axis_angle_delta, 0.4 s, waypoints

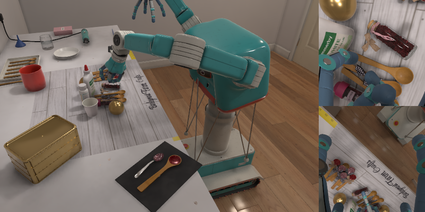R 352 -180 270, 0 0 -100, 0 100 0, 126, tips 0 -73 123, 72 0 123, 0 72 123, -72 0 123. L 584 18 66, 33 -24 -91, -57 -82 1, 72, tips 0 102 102, 33 0 123, 0 17 79, 3 0 115. Camera 656 960 599, -24 -78 -58, -95 30 0

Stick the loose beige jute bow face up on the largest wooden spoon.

right position: 0.0 0.0 0.0
left position: 1.3 -1.4 -3.3; rotation: -0.02 -0.05 1.00 5.2; gripper: 7.2; thumb: 0.0 0.0 0.1; index: 0.0 0.0 0.0; middle: 0.0 0.0 0.0; ring: -0.1 0.0 0.0
